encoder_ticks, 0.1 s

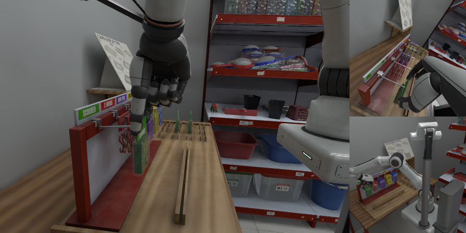R joints -37 34 79 -67 102 108, 628 242 244, 18 0 -98, 0 -100 1, 43, tips 22 23 177, 22 109 178, 9 64 89, -14 61 79, -31 59 72. Torso joints 588. Base. Camera 518 644 356, 9 -97 -24, -99 -10 4
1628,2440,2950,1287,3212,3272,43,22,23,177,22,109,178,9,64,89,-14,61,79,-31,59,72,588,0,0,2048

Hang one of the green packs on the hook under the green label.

1638,2469,2907,1278,3220,3253,27,22,34,176,23,98,177,9,64,89,-14,60,79,-30,59,73,588,0,0,2048
